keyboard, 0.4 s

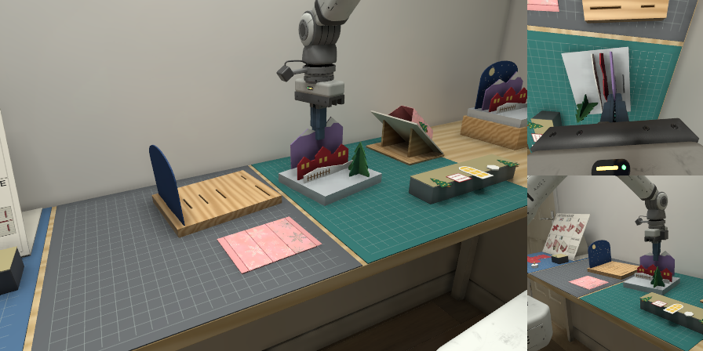R 113 249 791, 0 100 0, -57 0 82, 2. Camera 357, -2 40 92, 100 5 0

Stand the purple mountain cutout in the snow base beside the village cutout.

> f3 x2
